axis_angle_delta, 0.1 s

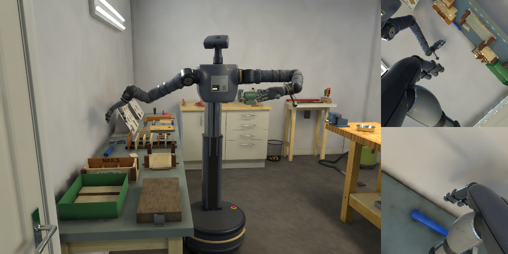R 292 -710 192, 2 1 -100, -5 -100 -1, 96, tips 15 -12 123, 21 101 126, 4 106 125, -12 107 122, -28 104 102. L 500 215 349, 68 -72 -9, 72 65 25, 96, tips 15 12 123, 21 -105 124, 4 -107 125, -13 -107 122, -28 -104 102. Base. Camera 2156 -433 568, -97 11 -22, 11 99 0

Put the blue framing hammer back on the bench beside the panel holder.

done
